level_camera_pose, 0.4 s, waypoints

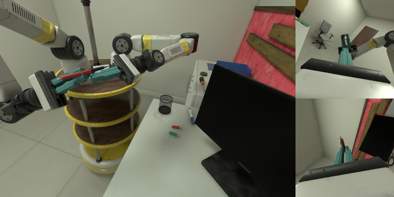R -177 171 345, 88 -47 3, 43 77 -48, 8. L -160 204 393, -74 0 -67, -60 -44 67, 0. Camera 571, 3 58 82, 100 -5 0
R456543336588453503543577452008 L460551348426500433440456567000

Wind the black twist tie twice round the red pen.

R458550334584446508549568445000 L460551348426500433470410533000
